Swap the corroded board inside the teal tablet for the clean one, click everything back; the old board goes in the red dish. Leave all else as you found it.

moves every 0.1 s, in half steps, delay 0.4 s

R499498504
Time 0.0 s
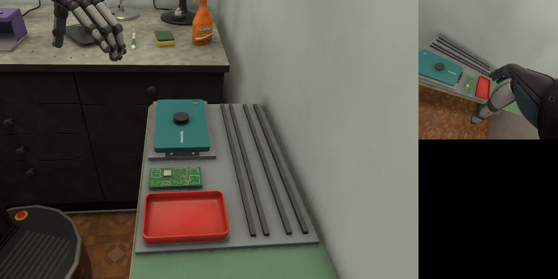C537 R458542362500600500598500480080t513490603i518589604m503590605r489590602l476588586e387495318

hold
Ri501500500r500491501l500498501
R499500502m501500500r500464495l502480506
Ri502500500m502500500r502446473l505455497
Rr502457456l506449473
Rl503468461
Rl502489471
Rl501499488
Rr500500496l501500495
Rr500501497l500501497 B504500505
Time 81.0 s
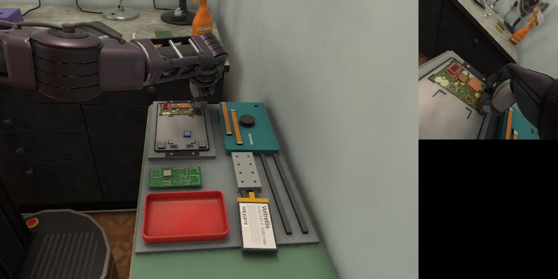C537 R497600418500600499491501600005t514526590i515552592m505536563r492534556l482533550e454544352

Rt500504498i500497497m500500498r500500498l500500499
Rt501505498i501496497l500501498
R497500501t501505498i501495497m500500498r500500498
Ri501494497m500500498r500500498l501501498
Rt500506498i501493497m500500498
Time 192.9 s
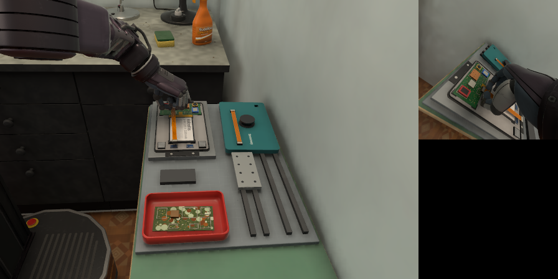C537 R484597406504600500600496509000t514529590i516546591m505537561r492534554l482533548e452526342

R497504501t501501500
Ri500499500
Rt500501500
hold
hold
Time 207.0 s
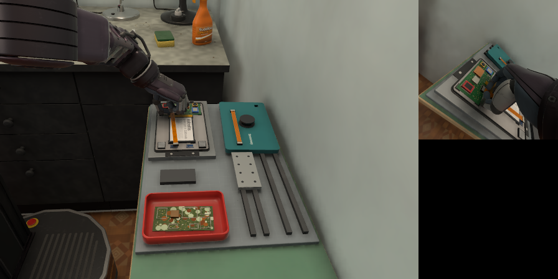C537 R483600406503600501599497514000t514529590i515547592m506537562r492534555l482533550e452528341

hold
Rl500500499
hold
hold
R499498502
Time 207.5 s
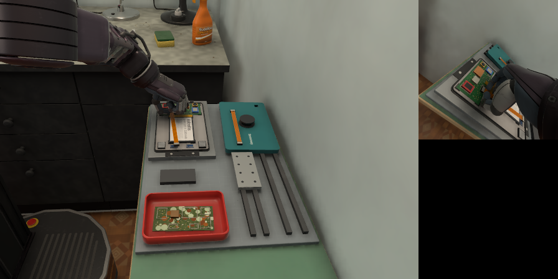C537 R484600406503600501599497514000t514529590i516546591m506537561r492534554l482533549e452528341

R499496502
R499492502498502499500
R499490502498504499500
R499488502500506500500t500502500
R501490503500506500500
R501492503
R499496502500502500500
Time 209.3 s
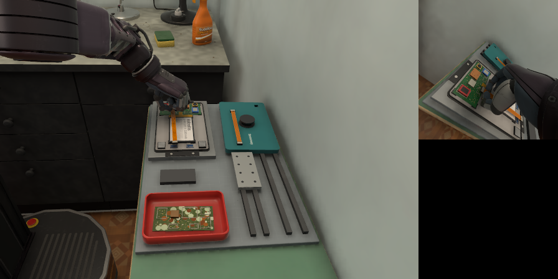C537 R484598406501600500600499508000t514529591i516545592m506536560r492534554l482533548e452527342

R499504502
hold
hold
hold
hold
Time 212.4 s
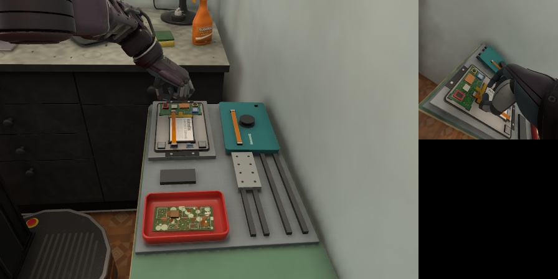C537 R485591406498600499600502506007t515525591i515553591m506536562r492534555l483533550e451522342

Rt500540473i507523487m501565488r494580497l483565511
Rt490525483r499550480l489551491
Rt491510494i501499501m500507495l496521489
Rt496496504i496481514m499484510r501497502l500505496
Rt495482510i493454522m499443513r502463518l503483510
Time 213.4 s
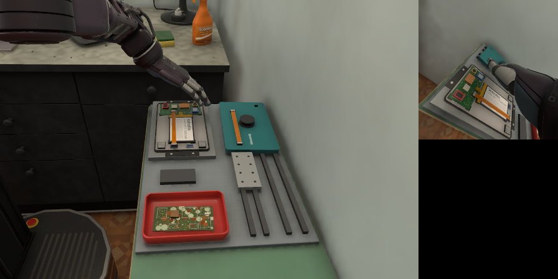C537 R485591406498600499600502506007t547580568i517597600m503602603r486609592l466595579e451522342

Ri501496499m500500498r500500495l501499495
R496500492499500496500t497497499m500500499l500500496
R495498477501500492500t499499499i500499500r500500497
R494500456502498484500t499499499
R493500434502494477500
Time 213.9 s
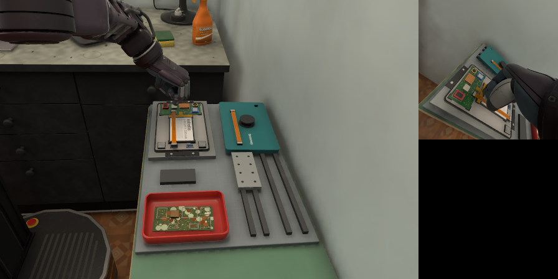C537 R485591406498600499600502506000t520540569i514542605m505537564r492533559l481532554e451522342

R491512435502494477500e476514435
R492528457502496484500
R496536482
R499534496t499500500
R500526500
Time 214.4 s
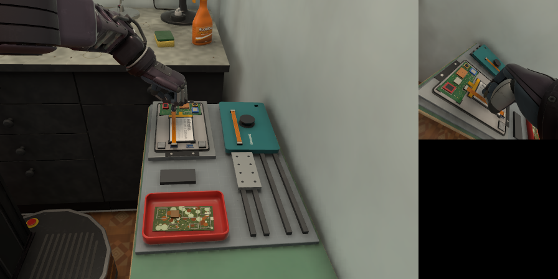C537 R484591400506600500600494507000t518538567i514540605m505537563r492534556l481532550e449523333

R498524499
R498526499
R500528500
hold
Ri500502501
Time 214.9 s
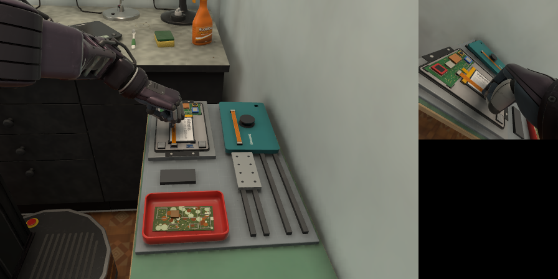C537 R484597392516599501598484509000t518537567i515539604m505537563r492533556l481532550e447528328

hold
R498528499
hold
R500526500i499503501
R500508500
R500488500e499482504
R500470500e496472501
R499458502500500500500e493470495
R497468503i500499500
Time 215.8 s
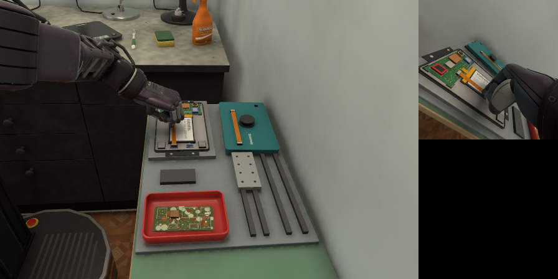C537 R484597392517598502598482509000t517537567i515539604m505537563r492533556l481532550e447529327

hold
Ri500499500
Ri500499500
hold
Rt500500502i500502501
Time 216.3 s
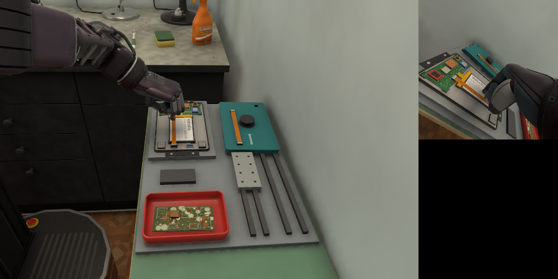C537 R484591391516599501598484509000t517537567i514542605m505537563r492533556l481532550e446524327

Rt499498515i498514503
Rt498484532i498532503
Rt496464534i498542499
Rt497456521i500536496l501500500
Rt498468506
Rt499482498
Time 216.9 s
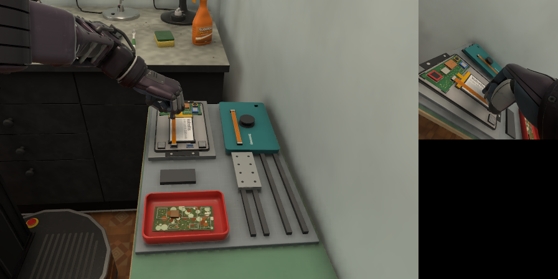C537 R484591391516599501598484509000t517537569i514542605m505537563r492533556l481532550e446523327

hold
hold
hold
R501500504t500501500i500499500
R516500510499500502500t500508501i500491499
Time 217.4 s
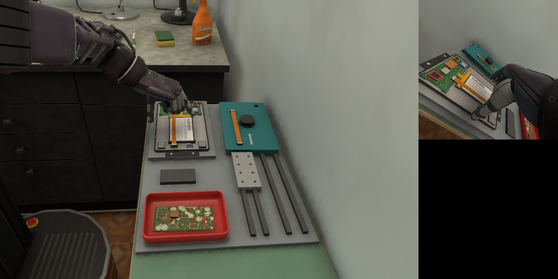C537 R484591391516599501598484509056t513493604i513587604m505537563r492533556l482532550e446523327

R534500518499502504500t500512497i500488493
R561500532500502506500t500515490i500489490
R581500541500504506500t500513487i500490488e523496557
R592502545499504508500t500510489i500490492
R594500548499504508500t501511495i501490496
R592500547499502508500t501510498i501491499
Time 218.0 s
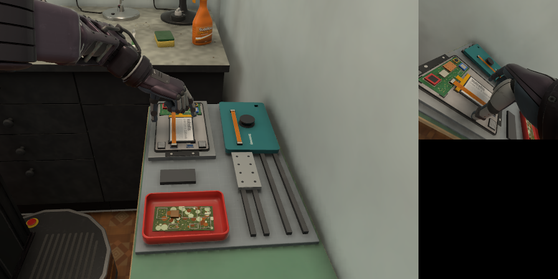C537 R487591393514599501599486509048t513497604i513578604m505537563r492533556l482532550e447523329

R587500543500502506500t501512500i501489500
R567500534501502504500i501495500
R545500522499502502500i501495500
R523500512i500499500
R511498506t499493499i500497499m500500499r500500499l500501499
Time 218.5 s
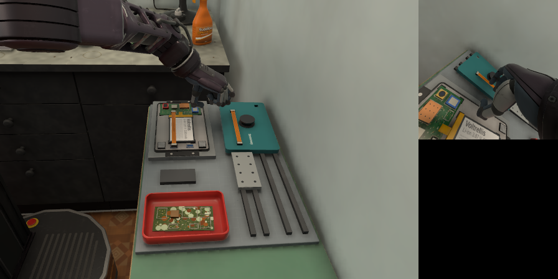C537 R509591404506600500600494506021t514516591i514562592m505537563r492533556l482532550e453525346

Rt500497500i500498500m500500499r500501500l500501500
Rt500499499
Rr500500499l500500499
Rt501503500m500500501r500499500l500499500
Rt500501500i500499499
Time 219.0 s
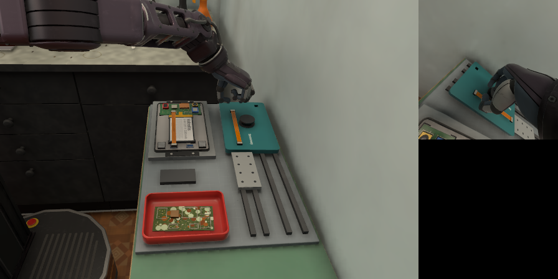C537 R520592409504600500600496505010t514523591i515555592m505537562r492534555l482533550e454529356

Rm500500499r500500499l501500500
Rm500500501r500501500
Rt500501500i500499500m500500499
Rr500500499l500500499
R497510503e501502504
R497528503502500501500t501502500i500501500m500500501r500500501l500500501e502510507
R497538503501498503500t500502500
R499534502
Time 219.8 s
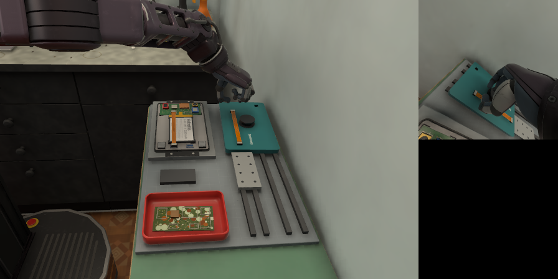C537 R520592409504600500600496505008t514523590i515553591m505536562r492534555l483533550e455529356

R499522502
R497512503
hold
R497500501
hold
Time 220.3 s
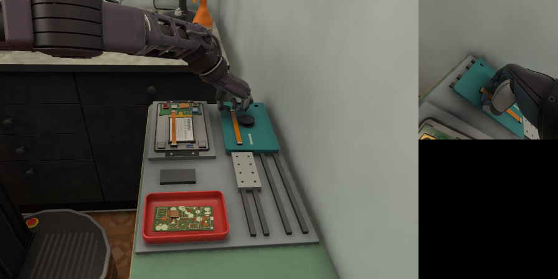C537 R520598409503600500600497506007t514525590i515553591m505536562r492534556l482533550e455532357

Rt500504500i500496500
hold
Ri500496500
Rt500502500i500495500
Rt500502500
Rt500503500i500495500
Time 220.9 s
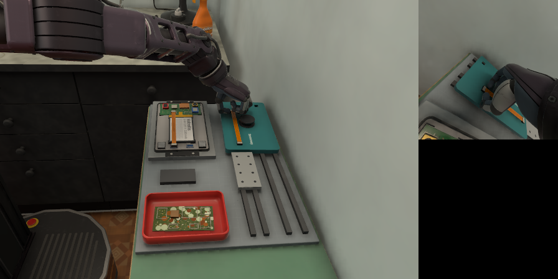C537 R520600409503600500600497506005t514526590i515553591m505536562r492534556l482533550e455533357

Rt500499499i500499499
Rm500500499r500500499l500500499
Rr500500498
Rt500501500i500499500l500500498
Rm500500499
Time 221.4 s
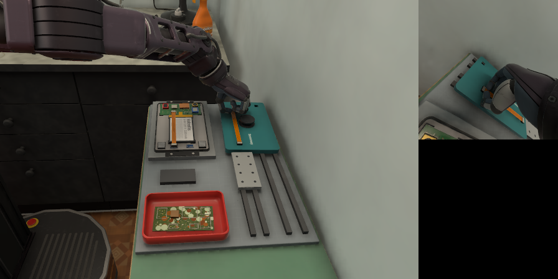C537 R520599409503600500600497506000t514530591i515547592m505536562r492534556l482533550e455533357

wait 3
R497498501
R497496501
R497492501
R497478501
R491468501
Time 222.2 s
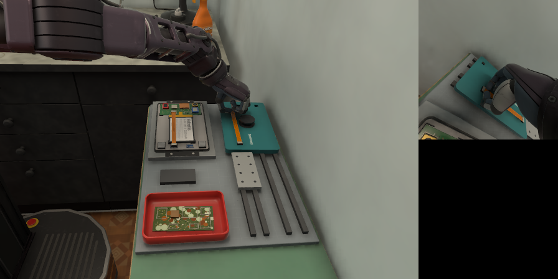C537 R520600409503600500600497506000t514530590i516547591m505536561r492534554l482533548e455533357

R464474500
R433488498500498500500
R412496497498496499500e491468459
R406498495498496499500
R408500495498496499500
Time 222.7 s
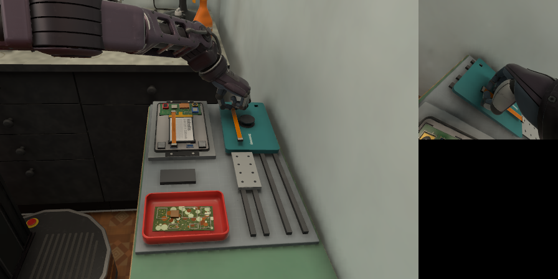C537 R520596409503600500600497506000t514530590i516547592m505536561r492534554l482533548e455531356

R419500495499496502500
R446510498
R472516501
R489516502
R495508502
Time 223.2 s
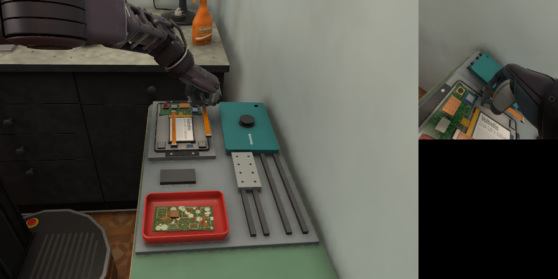C537 R502594408504600500600496508000t514530590i516547592m505536561r492534554l482533548e453525347

hold
R497500501
hold
hold
hold
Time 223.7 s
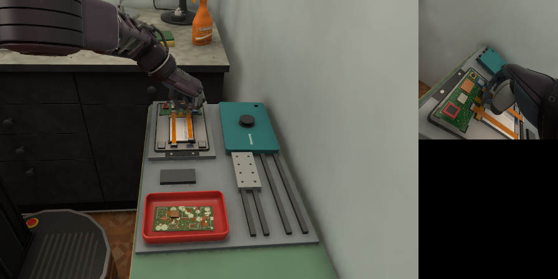C537 R493597407503600500600497509000t514530590i516547592m505536561r492534554l482533548e452526344

R497504501499502502500
R499510502
R499514502499502502500
R499512502
R497508501
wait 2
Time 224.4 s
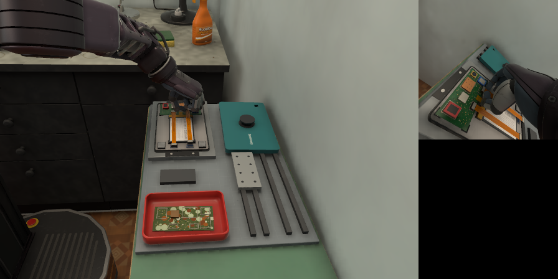C537 R493599407502600500600498509000t514530590i516547592m505536561r492534554l482533548e453527345

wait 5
R499502502t499500500i500499500
Rt500498500i500502500
Rt500495500i499505500
R497502501
Ri499505500e501496504
Rt500499500m500500501r500500501l500500501
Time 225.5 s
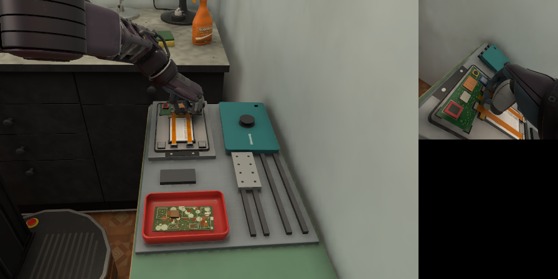C537 R493600407501600500600499508000t514530590i516546591m505536561r492534554l482533548e453528345

hold
Rt500500501
hold
hold
R499478504
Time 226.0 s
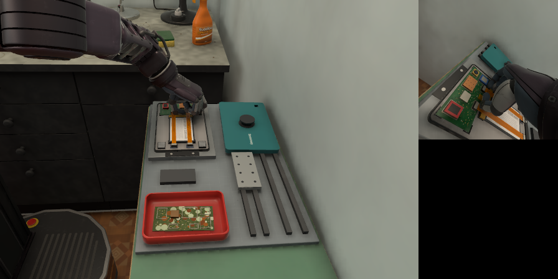C537 R493601407501600499600499508006t514526590i515553591m505536561r492534554l482533549e453528345

R499458502
R497448501500500500500
R497454501
R497470503m500500501r500500501l500500501
hold
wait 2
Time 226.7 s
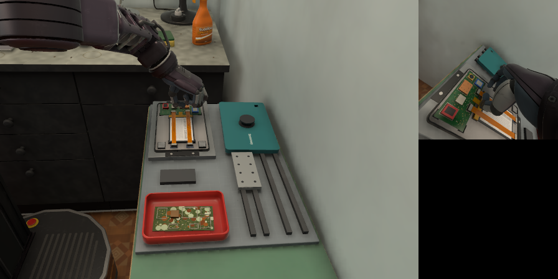C537 R493594407501600500600499508006t514526591i515553591m505536561r492534555l482533549e452524344

Rt503501501i500503502m500500501
Rt520511501i498515507m499500512r500499505l500500501
Rt535525495i502544505m497525538r498507528l500499511
Rt537539484i506558491m498569537r495542545l494518534
Rt520546474i508547484m499585512r492579527l485555531
Rt499540474i506521488m501565489r493580498l484568509
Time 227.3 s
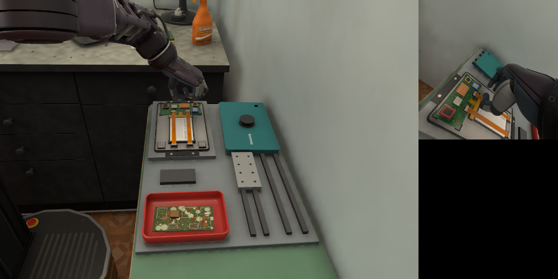C537 R493591407501600500600499508006t514526591i515553592m505536562r492534555l482533550e452522344

Ri504508493m501529484r499549480l486551489
Rt492510494i501500500m500507495r501516487
Rt497496503i495483514m499484509r502498501l498503496
Rt496482510i492455523m499444513r502460516l502483510
Rt487470510i494433518m501419486r505425498l511448508
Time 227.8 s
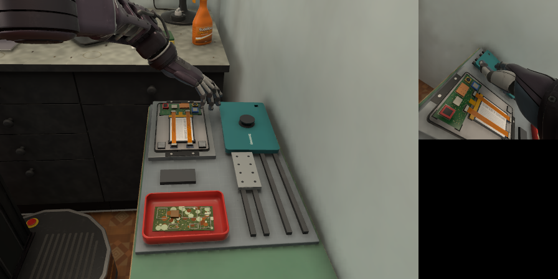C537 R493591407501600500600499508028t557576569i520616586m503617596r484604597l469580587e452522344

Rt477463503i498441506m502434464r506424467l516438486
Rt477468495i500463497m502468463r504457454l513453468
Rt484480495i500487498m501493482l509482470
Rm501498494l503497486
Rt496496499i500502501m500500496r500500497l501499495
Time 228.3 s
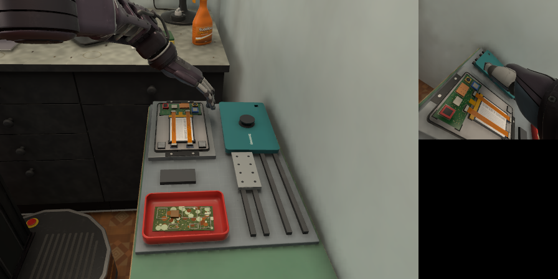C537 R493591407501600500600499508000t543570573i514577607m503568602r488577602l468579586e452522344

R498498493501500498500t497497499i500501500l500500496e498494495
R498498476501500492500i500497499r500500499e492494474
R498500453501498485500e487500453
R494502432503498480500e478508429
R493512434502498482500i500499500
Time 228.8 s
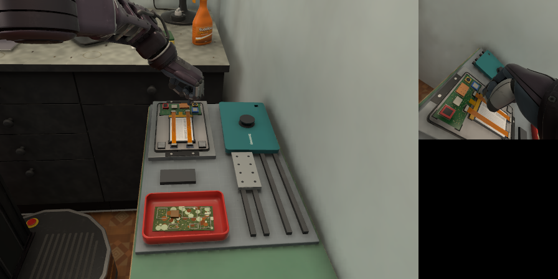C537 R493591407501600500600499508000t520539568i514543605m505536565r492534556l481532553e452522344

R494528458502498488500
R497536484
R499532497
R499526502
R497524501
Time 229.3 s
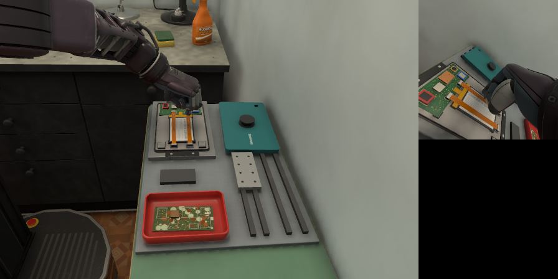C537 R493592395513599502599487509000t518537568i514540605m505537563r492534556l481532550e448523332

R498526499
R500528500
R500528500i500501500
hold
hold
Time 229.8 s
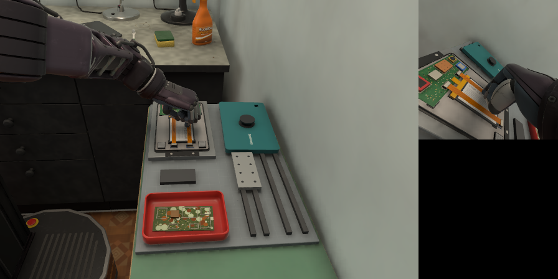C537 R493597393516599502598484510000t518537568i515539604m505537563r492534556l481532550e448528330

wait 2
R498508499e502494507
R498488499i499503501
R500470500i499504501
R497456501i500503501
R495466502i500502501
